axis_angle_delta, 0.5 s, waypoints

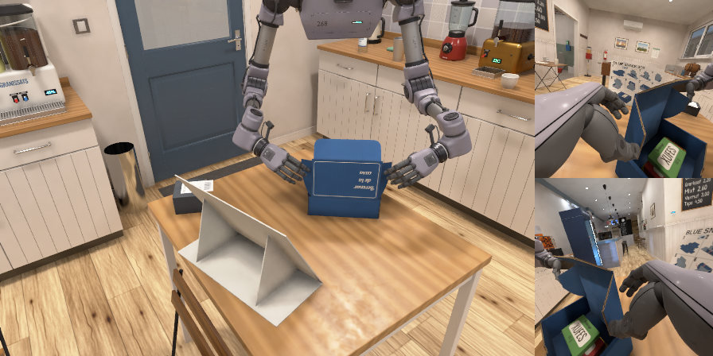R 415 -152 176, -6 78 -63, 93 27 24, 52, tips 15 12 124, 23 79 125, 5 80 125, -14 80 122, -35 79 109. L 451 136 177, -25 -74 -63, -84 49 -24, 53, tips 15 -11 124, 23 -79 125, 5 -79 125, -14 -80 121, -35 -80 109. Base. Camera 1537 -213 810, -86 -4 -51, -3 100 -4

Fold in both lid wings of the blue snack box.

right position: -3.0 4.6 -0.6; rotation: -0.04 -1.00 0.00 3.6; gripper: 4.4; thumb: 0.0 0.8 0.0; index: 0.0 -0.4 0.0; middle: 0.0 -0.1 0.0; ring: 0.1 -0.6 0.0; little: 0.1 -0.5 0.0
left position: -4.1 -3.8 -0.6; rotation: -0.28 -0.96 0.07 3.0; gripper: 4.3; thumb: 0.0 -0.9 -0.1; index: -0.1 0.3 0.0; middle: 0.0 0.1 0.0; ring: 0.1 0.6 0.0; little: 0.1 0.5 0.0
base: 0.0 0.0 0.0
